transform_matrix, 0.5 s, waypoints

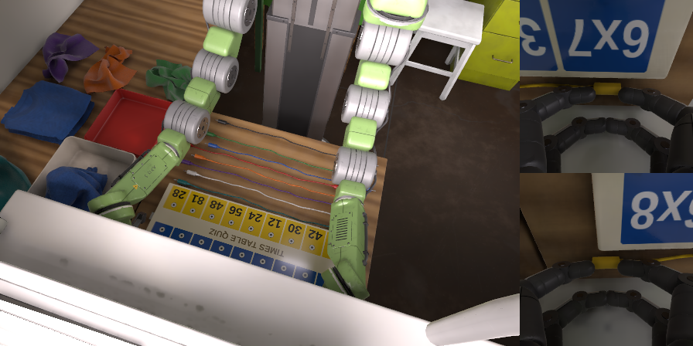R 724 -270 17, 26 0 -97, 2 100 0, 22, tips 18 -18 131, 18 19 131, -18 6 130, -18 -6 130. L 732 225 16, 25 -1 -97, 2 100 0, 21, tips 18 19 131, 18 -19 131, -18 -6 130, -18 6 130. Base. Camera 845 95 942, -47 -12 -88, -29 96 2
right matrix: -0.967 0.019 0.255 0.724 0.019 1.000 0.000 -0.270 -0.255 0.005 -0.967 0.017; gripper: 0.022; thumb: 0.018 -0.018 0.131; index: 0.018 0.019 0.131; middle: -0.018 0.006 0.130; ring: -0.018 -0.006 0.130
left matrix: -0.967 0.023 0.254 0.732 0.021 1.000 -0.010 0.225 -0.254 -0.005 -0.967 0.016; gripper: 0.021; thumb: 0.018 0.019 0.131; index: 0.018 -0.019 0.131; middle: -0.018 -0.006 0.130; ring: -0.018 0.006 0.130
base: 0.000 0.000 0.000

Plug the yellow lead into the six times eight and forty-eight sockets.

right matrix: -0.931 0.019 0.366 0.711 0.019 1.000 -0.006 -0.268 -0.366 0.002 -0.931 0.076; gripper: 0.007; thumb: 0.018 -0.012 0.128; index: 0.018 0.010 0.127; middle: -0.018 -0.001 0.126; ring: -0.018 0.001 0.126
left matrix: -0.930 0.022 0.366 0.718 0.019 1.000 -0.013 0.227 -0.366 -0.006 -0.931 0.078; gripper: 0.006; thumb: 0.018 0.012 0.128; index: 0.018 -0.008 0.125; middle: -0.018 0.002 0.126; ring: -0.018 -0.002 0.126
